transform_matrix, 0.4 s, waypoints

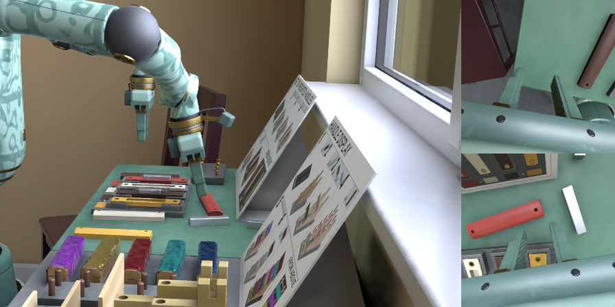R 513 -160 61, 24 -2 -97, -14 -99 -2, 33. L 436 275 90, 0 1 -100, -22 -97 -1, 40. Camera 235 -1672 460, 21 95 -21, 98 -21 4
right matrix: 0.960 -0.135 0.245 0.513 -0.135 -0.991 -0.015 -0.160 0.244 -0.018 -0.970 0.061; gripper: 0.033
left matrix: 0.975 -0.223 0.004 0.436 -0.223 -0.975 0.008 0.275 0.002 -0.009 -1.000 0.090; gripper: 0.040

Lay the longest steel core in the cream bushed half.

right matrix: 0.922 -0.078 0.379 0.564 -0.078 -0.997 -0.017 -0.272 0.379 -0.014 -0.925 0.062
left matrix: 0.975 -0.224 0.003 0.436 -0.224 -0.975 0.008 0.275 0.001 -0.009 -1.000 0.089
